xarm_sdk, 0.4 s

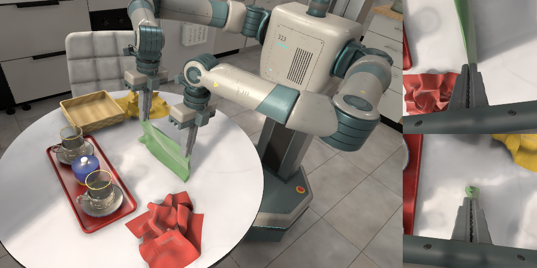R 645 -193 843, 10 0 -100, -100 0 -10, 2. L 645 17 843, 10 -1 -100, -100 0 -10, 2. Camera 1058 428 1409, -58 -50 -64, -72 69 11
right.set_servo_cartesian([645.0, -193.4, 842.7, -174.4, -0.2, -90.1])
right.set_gripper_position(13)
left.set_servo_cartesian([644.6, 16.9, 842.5, -174.5, -0.3, -90.2])
left.set_gripper_position(13)

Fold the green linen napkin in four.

right.set_servo_cartesian([615.0, -193.5, 813.4, -168.3, 0.0, -90.1])
left.set_servo_cartesian([614.1, 16.7, 813.0, -168.7, -0.5, -90.2])
left.set_gripper_position(24)
